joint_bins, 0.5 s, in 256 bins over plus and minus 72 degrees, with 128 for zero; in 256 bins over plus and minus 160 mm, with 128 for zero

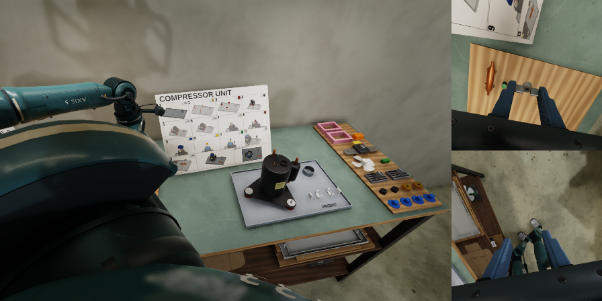R joints 117 74 -102 119 -77 99 80, 366 -329 278, -1 0 -100, -57 -82 1, 48. L joints 82 120 -95 107 -89 78 -42, 190 592 139, -1 -1 -100, -48 -88 2, 35. Torso joints 477. Base. Head 48 41. Camera 85 63 553, 50 56 -66, 75 -67 0

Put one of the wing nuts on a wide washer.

124 128 133 128 127 129 128 110 132 114 126 150 129 135 137 0 128 128 128 128 128 128
